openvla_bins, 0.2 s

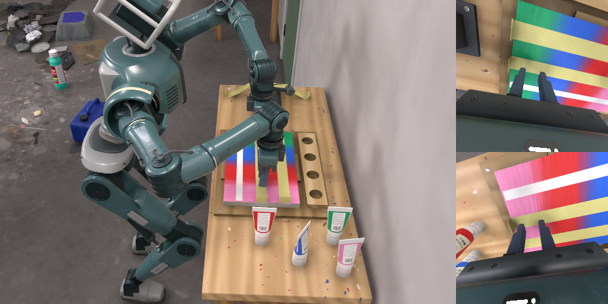R 96 72 1286, -8 77 63, 3 -63 77, 26. L 100 -71 1457, -1 77 64, -3 64 -77, 26. Base. Camera 957, 1 -77 -64

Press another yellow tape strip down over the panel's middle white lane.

128 132 147 127 133 121 61 128 147 129 128 128 128 61 128 128 128
